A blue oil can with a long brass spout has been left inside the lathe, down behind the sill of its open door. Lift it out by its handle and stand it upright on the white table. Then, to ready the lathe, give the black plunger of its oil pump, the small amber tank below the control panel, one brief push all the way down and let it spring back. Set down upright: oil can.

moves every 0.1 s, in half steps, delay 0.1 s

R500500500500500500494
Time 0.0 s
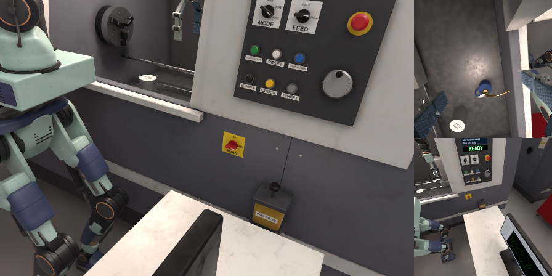C530 R485553520500600500462500407138e425449466

R497504503500502500500
R493508505499508499478
R485516511498516496500
R478526518498524496469
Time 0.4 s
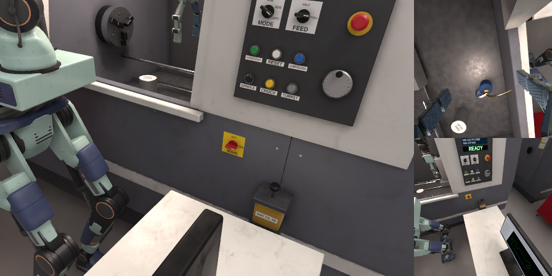C530 R483555522501600499457500410115e424449467

R471534523497532494500
R467540527497536494465
R464540527497538494500
R466540528496538496477
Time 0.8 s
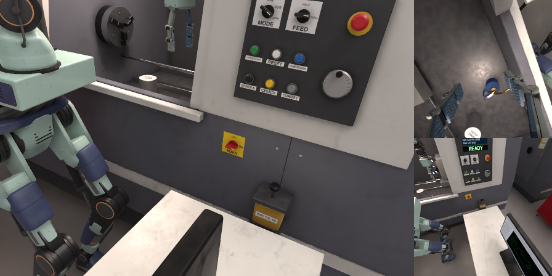C530 R477563527505600496435500424075e422449472

R464542527494538495500
R466540528494538495500
R464540527496538496500
R466540526494538497500
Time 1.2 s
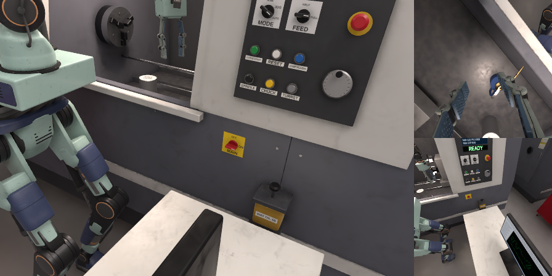C530 R470571532506599491418500443062e422452479

R464542527494538497500
R466542528493538496500
R466540528493538496500
R464540527494538497500
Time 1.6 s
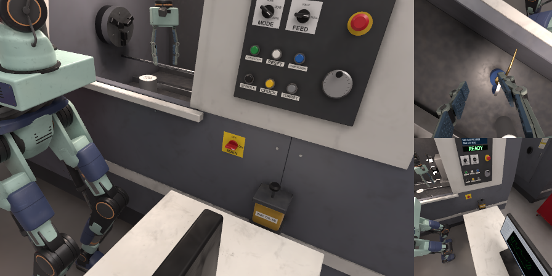C530 R462580538505599484405500469062e422456489

R463542526493538499500
R464542527493538499500
R466542528493536499500
R464542527494536500500
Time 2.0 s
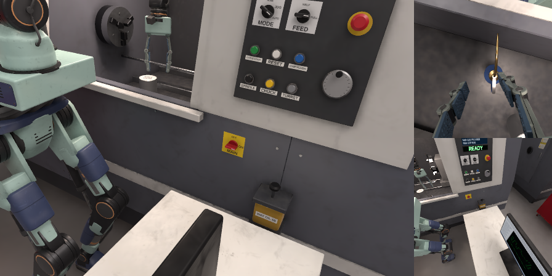C530 R453590545500597477400500501062e421465502

R466544526494536500500e488538549
R467546524493534502500e477540555
R474542520496524502500e475536548
R488536510499512501500e479528535
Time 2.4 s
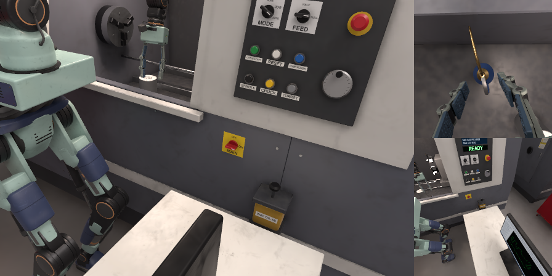C530 R447600550493596473403500525062e418473513

R497524503500504500500e487516518
Re495504506
hold
hold
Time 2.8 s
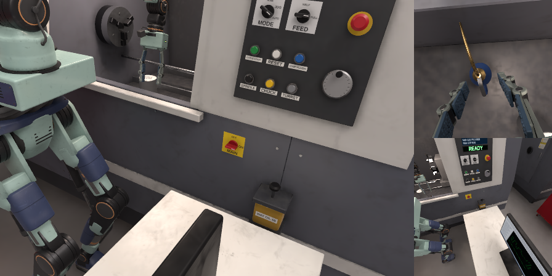C530 R446603550493596473404500527062e416476516

R501502501500500500497
R503510508e495512512
R509522517500498500490e491526522
R517542532e501546531
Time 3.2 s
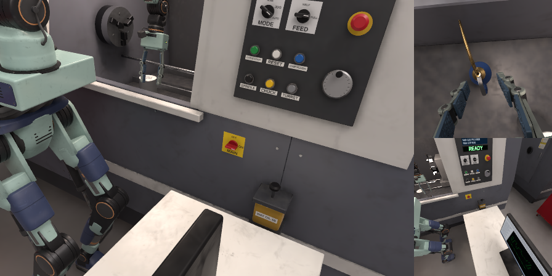C530 R447604551493596473404500526057e416477517

R523560537500498500491
R520572529
R511572515503498500495
R506558503
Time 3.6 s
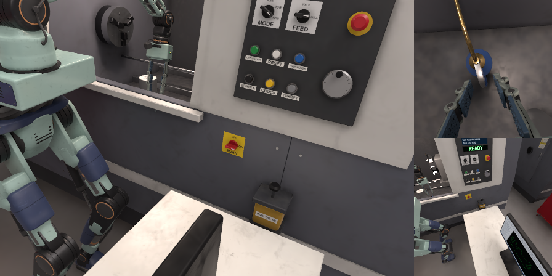C530 R451618558493596472403500525042e418489524

R501536496
R498518496
hold
hold
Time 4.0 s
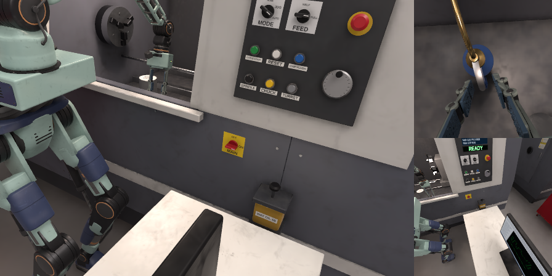C530 R451625557493596473403500525041e420495526

hold
R501504499
R501508499499500499478
R500510497
R499510499500500500500
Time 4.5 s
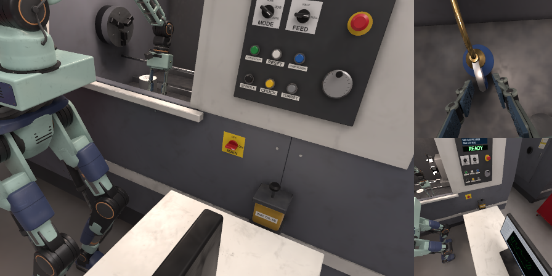C530 R451626557493596473403500525039e420496526

hold
hold
R500500500500500500481
hold
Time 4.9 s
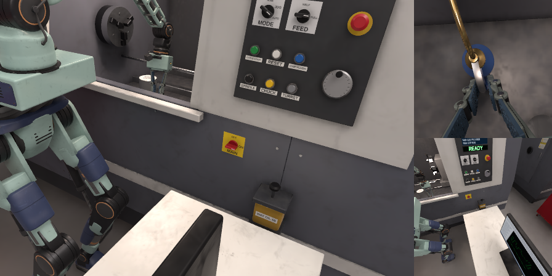C530 R451627557493596473403500525017e420496526

hold
hold
hold
hold
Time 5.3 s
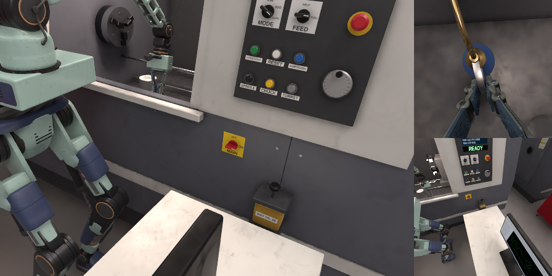C530 R451627557493596473403500525012e420496526

R503488506
R506474511
R508444512
R508420512
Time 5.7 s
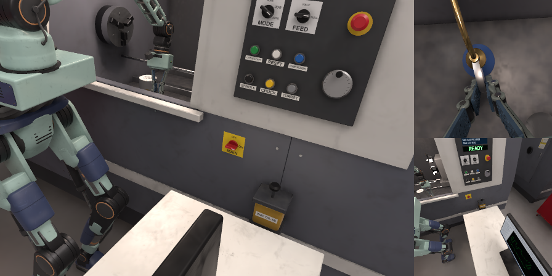C530 R452623558493596474403500525012e419493525

R506408514
R503414511
R503436508
R502458504
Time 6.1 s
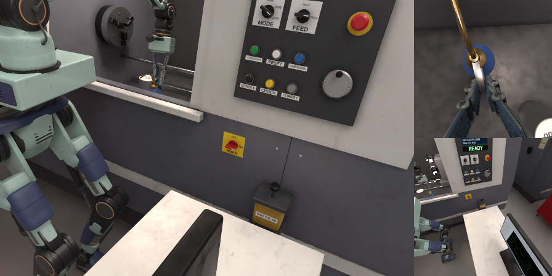C530 R453605561493596474403500525012e417484521

R501482501
hold
hold
hold
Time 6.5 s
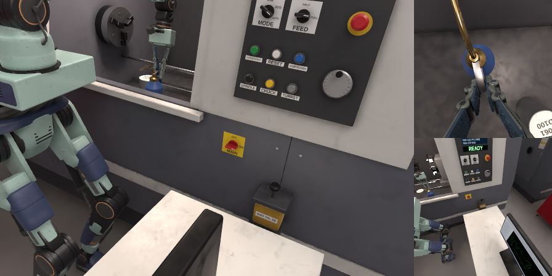C530 R453602561493596474403500525012e417484521

R502486491499498501500
R505470483497496500500
R510446468497492500500
R513428455497488500500
